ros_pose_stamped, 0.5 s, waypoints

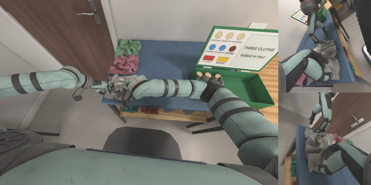R 370 96 867, -2 -2 -100, 75 66 -3, 26, tips 11 20 104, 19 59 106, 3 58 105. L 364 232 865, -1 2 -100, -48 88 2, 27, tips 11 -19 104, 20 -59 106, 2 -58 106. Base. Head 6 54. Camera 132 9 1341, 46 6 -88, 10 -99 -1
right_pose: {position: {x: 0.3696, y: 0.0959, z: 0.8666}, orientation: {x: -0.411, y: -0.912, z: 0.013, w: 0.004}}
right_gripper: {position: 0.0256}
right_thumb: {thumb_x: 0.0113, thumb_y: 0.0200, thumb_z: 0.1036}
right_index: {index_x: 0.0191, index_y: 0.0588, index_z: 0.1060}
right_middle: {middle_x: 0.0029, middle_y: 0.0578, middle_z: 0.1051}
left_pose: {position: {x: 0.3644, y: 0.2317, z: 0.8647}, orientation: {x: 0.249, y: -0.968, z: -0.012, w: 0.002}}
left_gripper: {position: 0.0270}
left_thumb: {thumb_x: 0.0109, thumb_y: -0.0191, thumb_z: 0.1038}
left_index: {index_x: 0.0197, index_y: -0.0591, index_z: 0.1063}
left_middle: {middle_x: 0.0020, middle_y: -0.0584, middle_z: 0.1060}
base: {forward: 0.0000, left: 0.0000, turn_left: 0.000}
head: {pan: 0.101, tilt: 0.949}

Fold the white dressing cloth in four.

right_pose: {position: {x: 0.3728, y: 0.0965, z: 0.8352}, orientation: {x: -0.447, y: -0.894, z: 0.009, w: 0.004}}
right_gripper: {position: 0.0249}
right_thumb: {thumb_x: 0.0128, thumb_y: 0.0205, thumb_z: 0.1047}
right_index: {index_x: 0.0178, index_y: 0.0578, index_z: 0.1050}
right_middle: {middle_x: 0.0030, middle_y: 0.0582, middle_z: 0.1051}
left_pose: {position: {x: 0.3688, y: 0.2311, z: 0.8339}, orientation: {x: 0.232, y: -0.973, z: -0.012, w: 0.003}}
left_gripper: {position: 0.0244}
left_thumb: {thumb_x: 0.0126, thumb_y: -0.0210, thumb_z: 0.1041}
left_index: {index_x: 0.0174, index_y: -0.0575, index_z: 0.1049}
left_middle: {middle_x: 0.0033, middle_y: -0.0576, middle_z: 0.1050}
base: {forward: 0.0000, left: 0.0001, turn_left: 0.000}
